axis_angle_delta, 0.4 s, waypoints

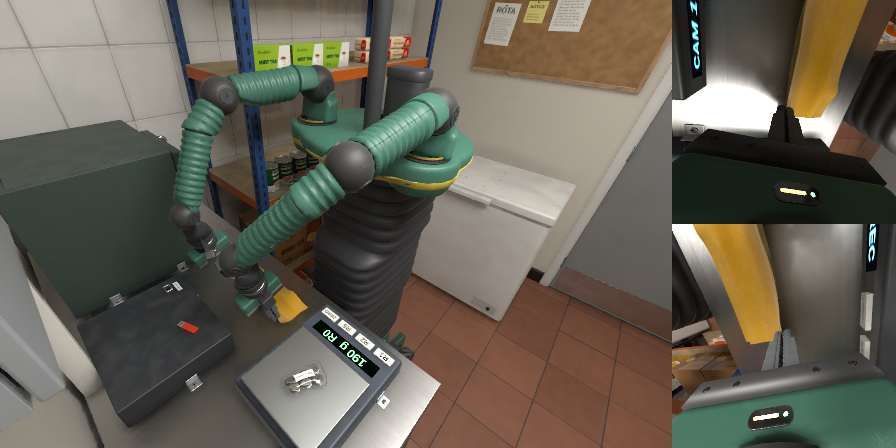R 476 -185 51, -28 0 -96, 96 -1 -28, 3. L 478 47 49, -28 0 -96, -96 1 28, 3. Base. Camera 779 517 742, -62 -53 -58, -67 74 4

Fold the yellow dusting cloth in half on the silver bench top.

right position: 1.3 0.0 5.0; rotation: -0.02 -1.00 0.00 17.2; gripper: 0.5
left position: 1.3 0.2 5.1; rotation: -0.02 -1.00 0.02 17.1; gripper: 0.6
base: 0.0 0.0 0.0
